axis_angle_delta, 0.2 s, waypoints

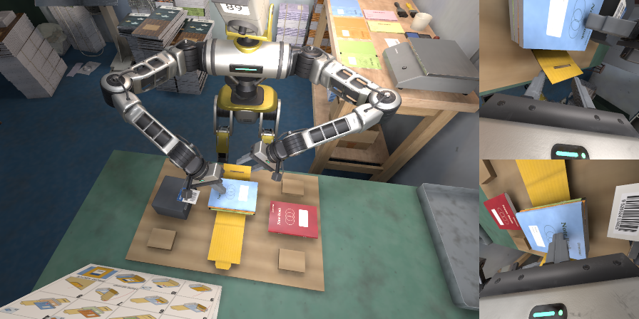R 477 -50 79, 3 50 -87, -4 -86 -50, 0. L 378 23 92, -4 -70 -71, -4 -71 71, 50. Base. Camera 847 43 790, -58 -5 -81, -9 100 0

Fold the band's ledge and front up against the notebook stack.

right position: 0.0 0.0 -0.5; rotation: -0.61 0.70 -0.37 0.3
left position: 1.8 -0.5 1.8; rotation: -0.89 -0.37 -0.25 0.3; gripper: 5.0
base: 0.0 0.0 0.0
